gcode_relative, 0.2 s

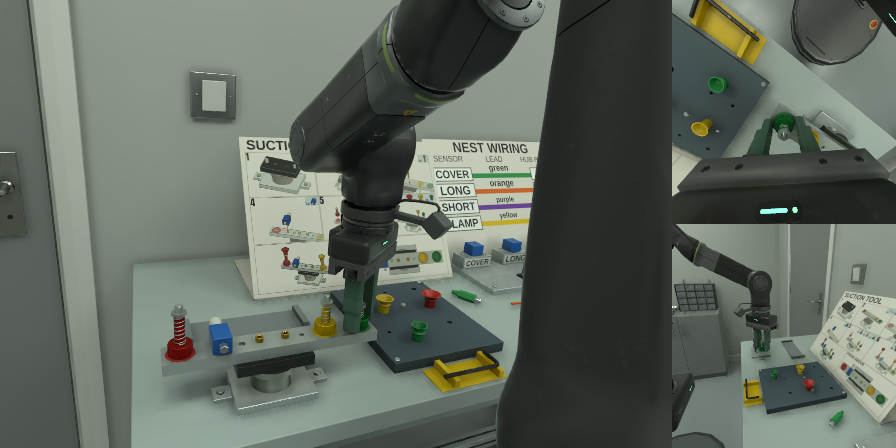R 484 -48 83, 0 0 -100, -67 74 0, 33. Base. Camera 18 194 364, 88 -38 -29, -37 -92 7

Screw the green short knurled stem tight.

G91 G1 X0.6 Y0.1 Z-0.4 A-0.2 B0.0 C22.5 S33.4
